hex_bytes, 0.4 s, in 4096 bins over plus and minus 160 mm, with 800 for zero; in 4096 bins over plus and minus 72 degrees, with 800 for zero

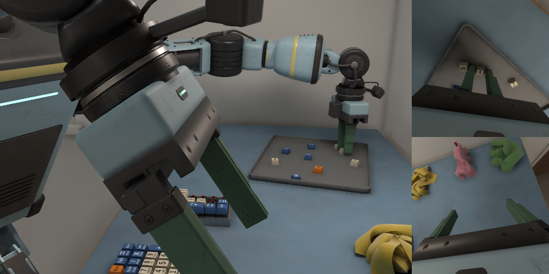R 26 153 261, 56 83 -9, -15 -1 -99, 110. L 349 340 1070, 0 100 0, 15 0 -99, 25. Base. Camera 363, 0 28 96, 100 -1 0

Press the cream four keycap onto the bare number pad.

8008008008008008000008037FC82A800800800C5C800800800
